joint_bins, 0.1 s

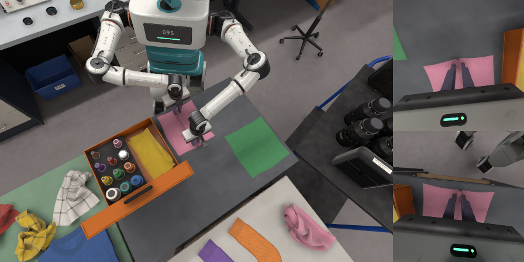R joints 90 5 -102 101 -93 79 -117, 345 47 864, 0 0 -100, -56 83 0, 17. L joints 106 25 -126 86 -72 63 -93, 512 160 864, 0 0 -100, 57 -82 0, 17. Torso joints 363. Base. Camera 863 147 1849, -39 1 -92, -8 100 5

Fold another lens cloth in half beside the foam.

128 128 128 128 128 128 128 25 128 129 128 129 127 128 127 24 128 128 128 128
